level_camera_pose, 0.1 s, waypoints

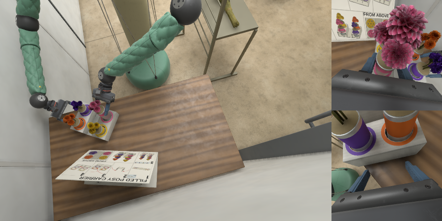R -662 1038 325, 60 77 -19, -30 0 -95, 100. L -428 906 302, -32 58 -75, -92 0 39, 53. Base. Camera 1059, -7 95 31, 100 7 0
R335759331560577481470500405100 L393727326468558425408500539053 B500500500

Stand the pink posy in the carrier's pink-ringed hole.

R335760331 L391728324468558425408500539044
